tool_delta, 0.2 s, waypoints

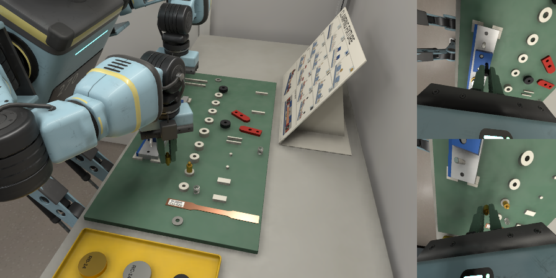R -79 498 587, 1 100 -1, 95 -1 31, 13. L -75 480 849, 0 100 -1, 98 0 -21, 10. Base. Camera 1385, 2 61 80, 100 -3 0

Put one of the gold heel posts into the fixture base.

R542482499501500500487 L500500500500500500490 B500500500
